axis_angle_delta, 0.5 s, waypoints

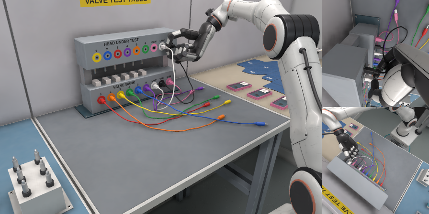R 770 -56 1063, 38 92 -6, -10 -3 -99, 0, tips 23 51 155, 26 76 158, 10 63 91, -14 59 81, -31 58 73. Base. Camera -83 460 1312, 77 -45 -45, -50 -87 1

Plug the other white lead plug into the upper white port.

position: 0.5 0.4 0.0; rotation: 0.20 -0.98 -0.07 1.0; thumb: 0.4 2.5 -1.4; index: 0.5 -2.4 -1.6; middle: 0.0 0.0 0.0; ring: 0.0 0.0 0.0; little: 0.0 0.0 -0.1
base: 0.0 0.0 0.0
